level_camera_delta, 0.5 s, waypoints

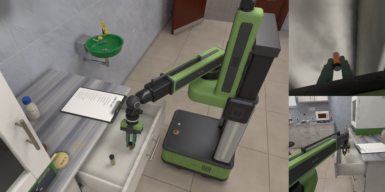R -89 976 682, -9 94 -32, 96 0 -27, 21. Camera 1032, -1 67 74, 100 2 0

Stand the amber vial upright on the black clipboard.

R500370500498500501493
